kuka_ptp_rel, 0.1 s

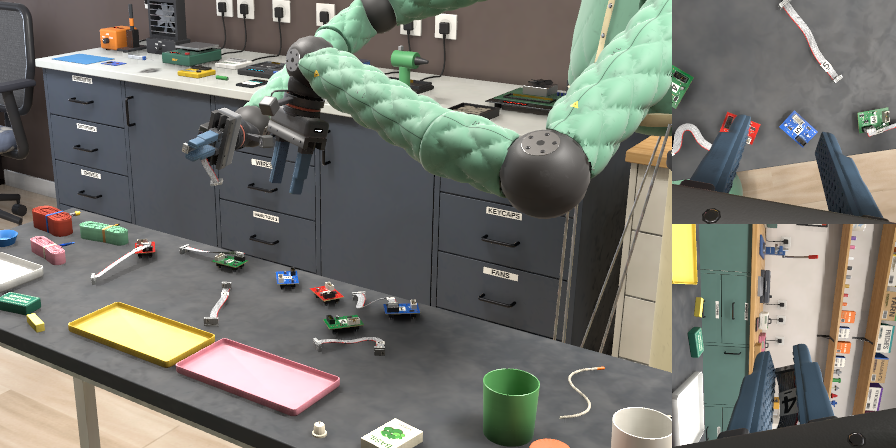R joints 67 45 -96 88 -124 -23 -91, 916 -116 1023, 59 81 0, -24 17 96, 16. L joints 57 37 -65 109 53 -97 89, 766 123 1024, 23 4 -97, 45 -89 7, 52. Torso joints 835. Camera 943 1724 1521, -15 -93 -34, -99 16 0

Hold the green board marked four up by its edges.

R: PTP_REL {A1 0.87, A2 -0.14, A3 -1.51, A4 -0.06, A5 2.11, A6 -1.01, A7 7.94}
R: GRIP(0.2)
L: PTP_REL {A1 -1.37, A2 1.96, A3 -0.94, A4 1.36, A5 -2.14, A6 2.13, A7 -2.19}
